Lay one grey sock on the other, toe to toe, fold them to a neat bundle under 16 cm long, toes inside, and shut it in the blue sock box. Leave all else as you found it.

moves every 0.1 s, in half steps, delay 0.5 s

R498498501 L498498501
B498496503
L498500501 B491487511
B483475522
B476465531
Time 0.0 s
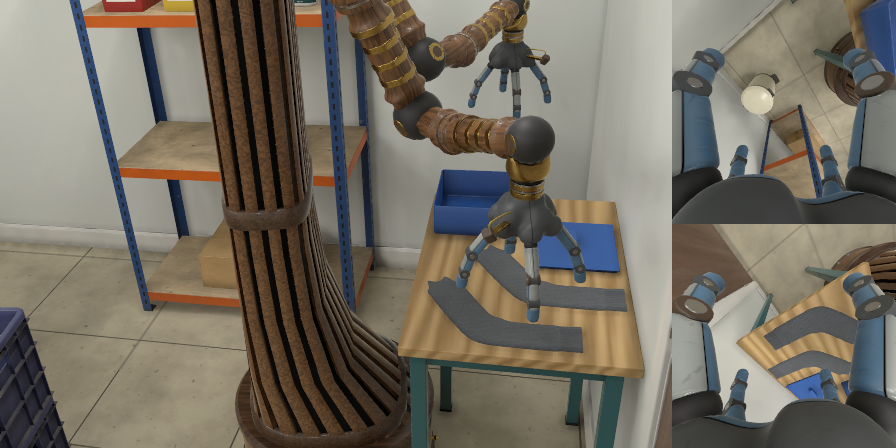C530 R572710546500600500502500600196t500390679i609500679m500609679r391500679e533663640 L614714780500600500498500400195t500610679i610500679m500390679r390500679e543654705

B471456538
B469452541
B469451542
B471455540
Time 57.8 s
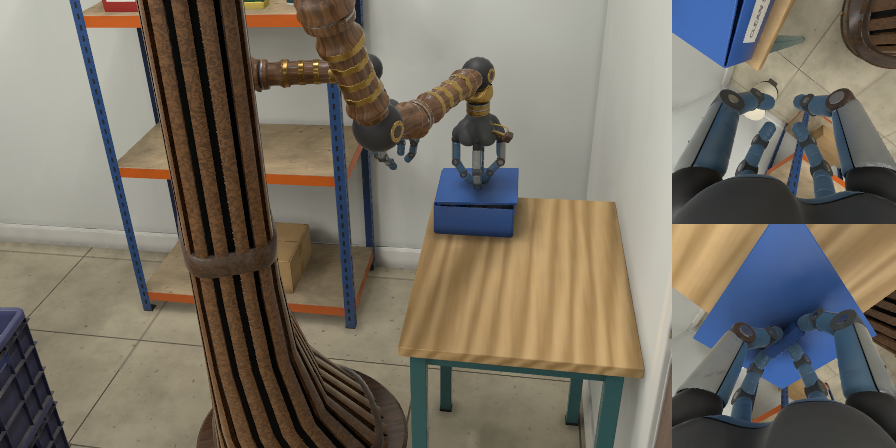C530 R579736702502600495403503522014t500485678i540500678m500519678r456500679e511663625 L527734737525596511461521410045t500532679i532500679m500468679r468500679e406657734

R500502496503500501500
R500504496503500501500
R498504496503500503500
R498502496
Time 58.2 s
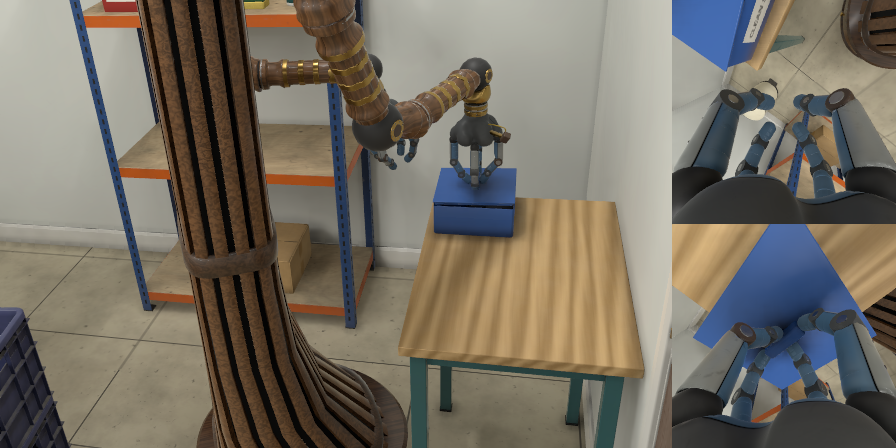C530 R578737704502600496403503522015t500484679i540500678m500518679r456500679e510662625 L527734737525596511461521410045t500532679i532500679m500468679r468500679e406657734

R498502496503500501500
R498502496503500501500
hold
hold
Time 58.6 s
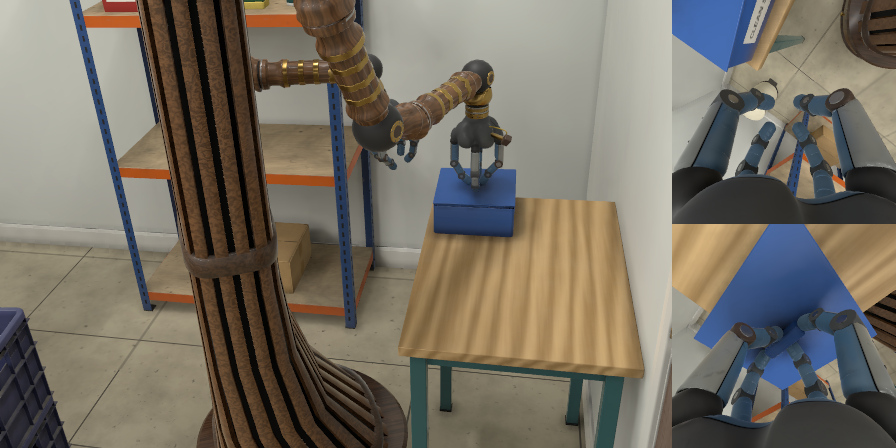C530 R578738703501600498403501522015t500484679i540500678m500518679r456500679e510663625 L527734737525596511461521410045t500532679i532500679m500468679r468500679e406657734

Rt500496500i503500499m500503500r496500500
hold
Rt500496500i503500499m500503500r497500499
Rt500496499i503500499m500503500r496500499
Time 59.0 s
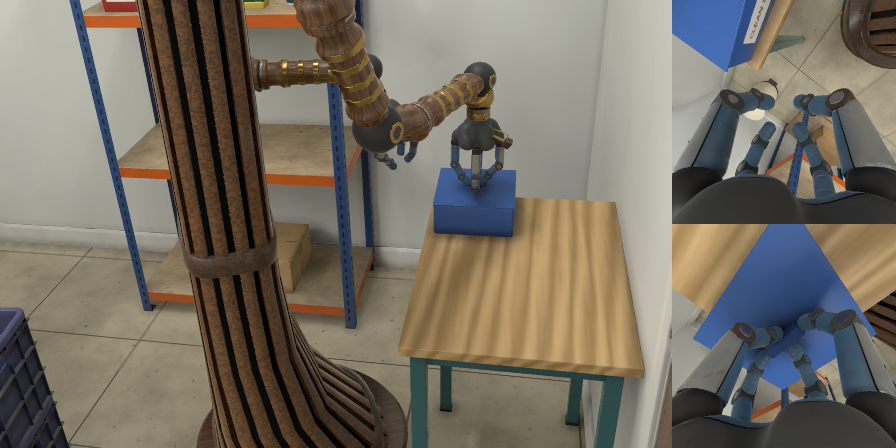C530 R578739703500600500403500522015t500485678i540500679m500519679r456500678e510663624 L527734737525596511461521410045t500532679i532500679m500468679r468500679e406657734

R499500498t500496499i505500500m500503500r495500500
Rt500496499i506500501m500503500r493500501
R499498498t500494501i507500502m500503500r493500502
Rt500493501i507500501m500503500r493500501
Ri506500501m500503500r494500501
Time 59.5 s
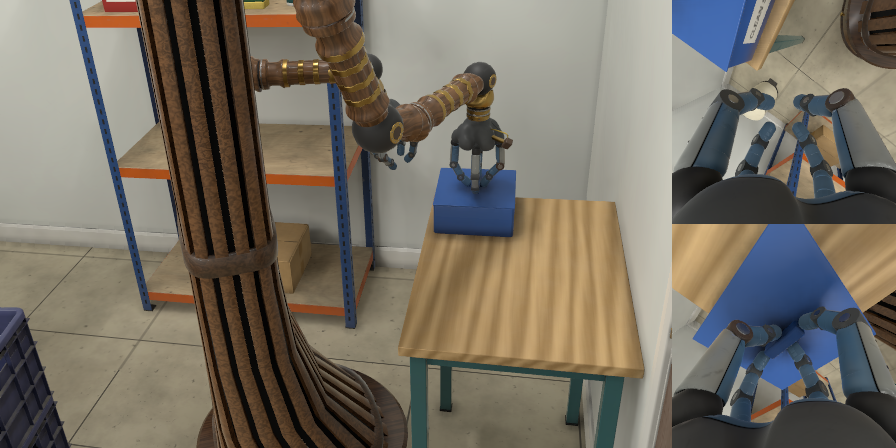C530 R578739703500600500403500522021t500481678i543500678m500521679r453500678e510663624 L527734737525596511461521410045t500532679i532500679m500468679r468500679e406657734

Rt500497501i506500500m500504500r495500500
Ri506500501m500504501r495500500
Ri506500500r495500499
R499496498i506500500m500502500r495500499
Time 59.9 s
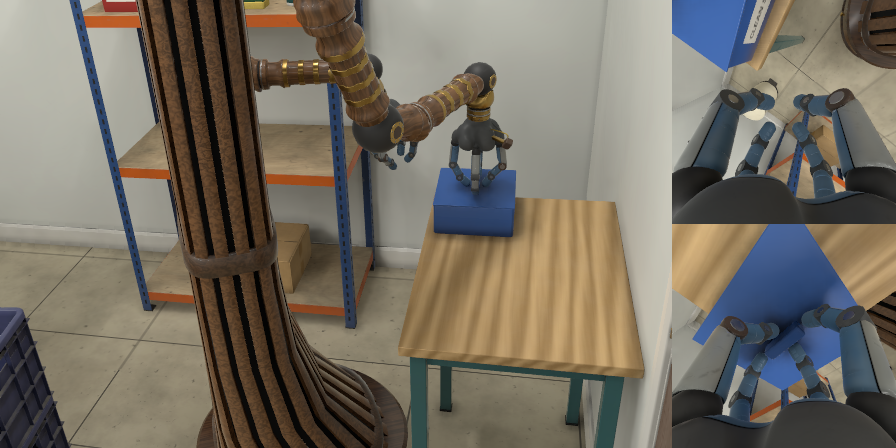C530 R578739703500600499403500522031t500475678i549500679m500525678r445500679e510663624 L527734737525596511461521410045t500532679i532500679m500468679r468500679e406657734

R499484498i505500500r497500500
R498470496i505500500
R496458495i504500500
R495448494
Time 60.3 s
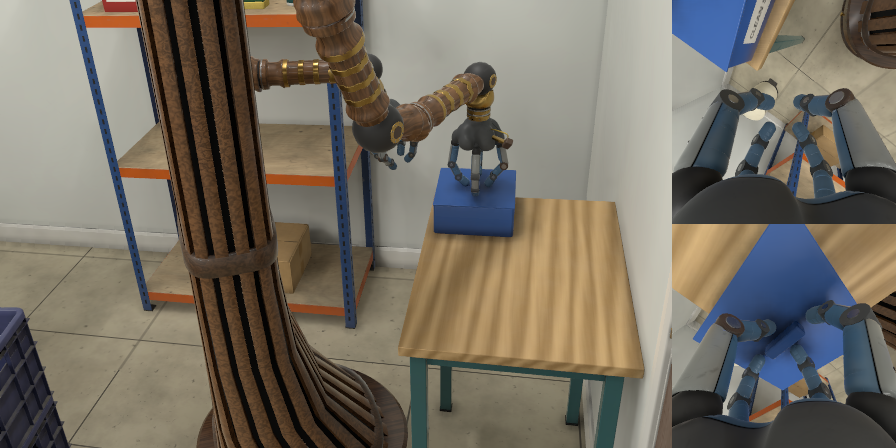C530 R578739703500600499403500522038t500470679i555500679m500528679r440500679e510663624 L527734737525596511461521410045t500532679i532500679m500468679r468500679e406657734

R489444485
R480444476
R472450467500500500500
R468458464
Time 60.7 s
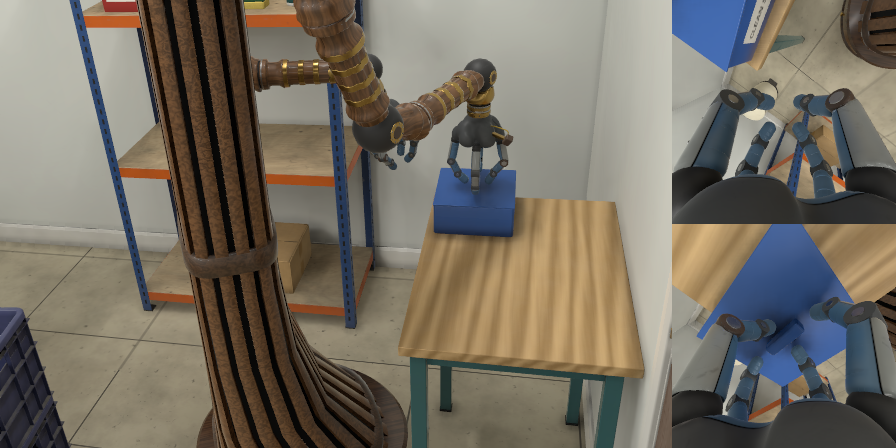C530 R578735703500600500403500522040t500470679i562500679m500530679r435500679e510663624 L527734737525596511461521410045t500532679i532500679m500468679r468500679e406657734

R473470468
R480478476
R489488485
hold
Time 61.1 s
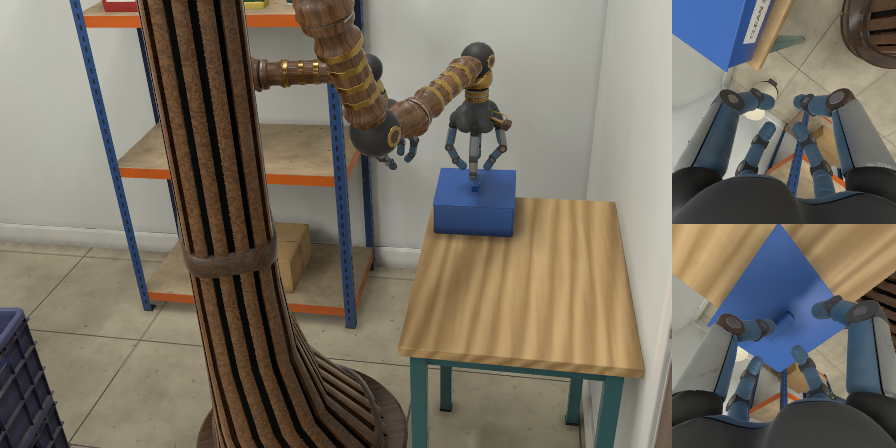C530 R576724700500600500403500522040t500470679i564500679m500530679r435500679e508664621 L527734737525596511461521410045t500532679i532500679m500468679r468500679e406657734

hold
hold
hold
hold
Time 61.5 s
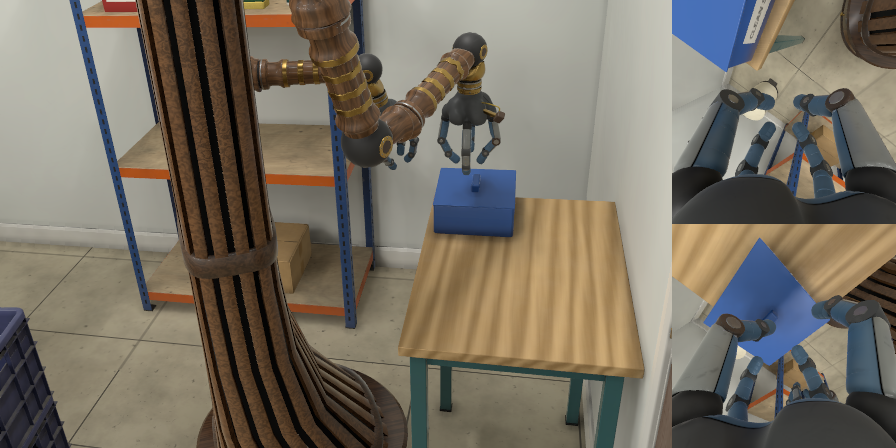C530 R570716694501600500403501522040t500470679i564500679m500530679r435500679e504667615 L527734737525596511461521410045t500532679i532500679m500468679r468500679e406657734

hold
hold
hold
hold
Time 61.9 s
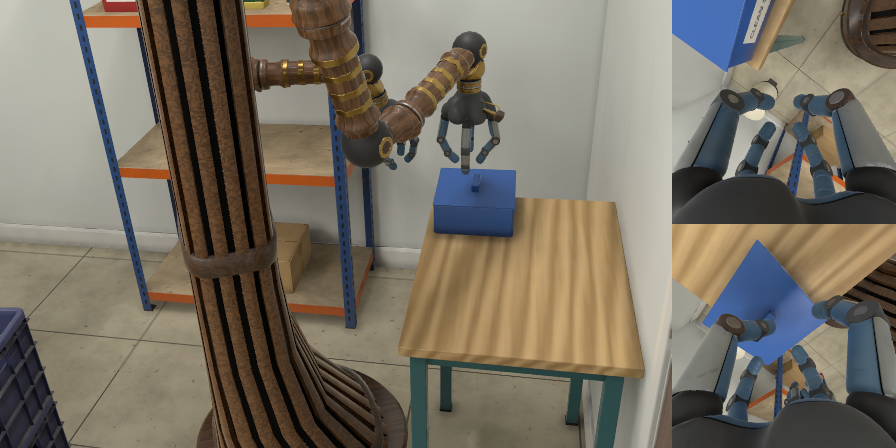C530 R570716694500600500403500522040t500470679i564500679m500530679r435500679e504667616 L527734737525596511461521410045t500532679i532500679m500468679r468500679e406657734

hold
hold
hold
hold
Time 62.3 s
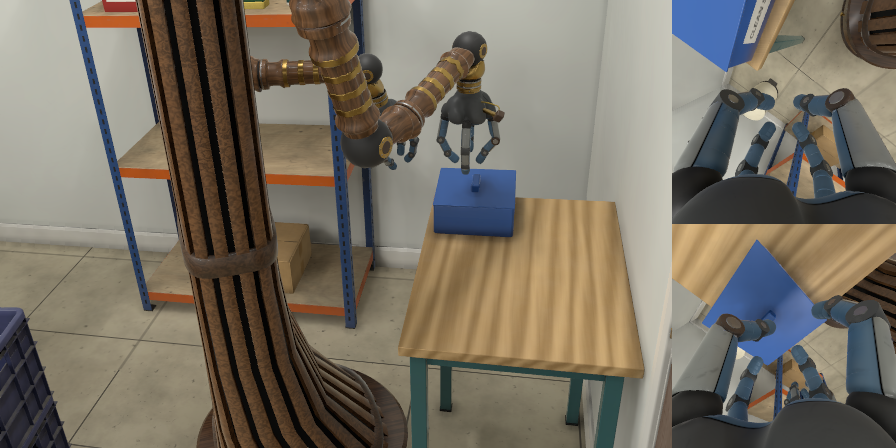C530 R570716694500600500403500522040t500470679i564500679m500530679r435500679e504667616 L527734737525596511461521410045t500532679i532500679m500468679r468500679e406657734

hold
hold
hold
hold
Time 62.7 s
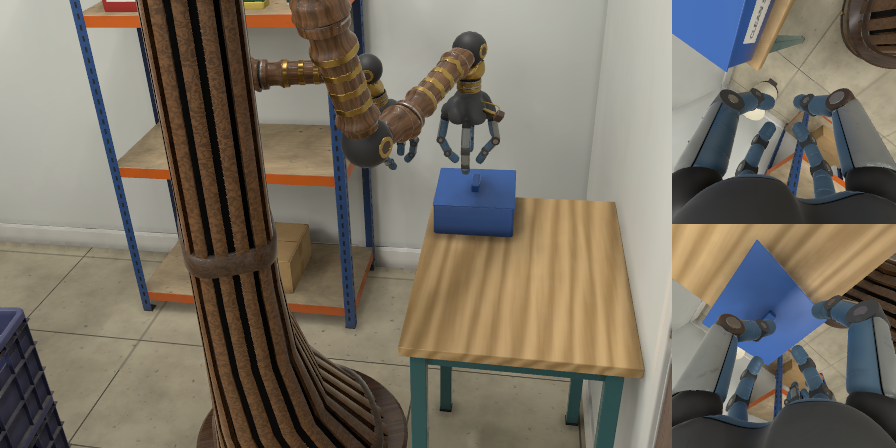C530 R570716694500600500403500522040t500470679i564500679m500530679r435500679e504667616 L527734737525596511461521410045t500532679i532500679m500468679r468500679e406657734

done
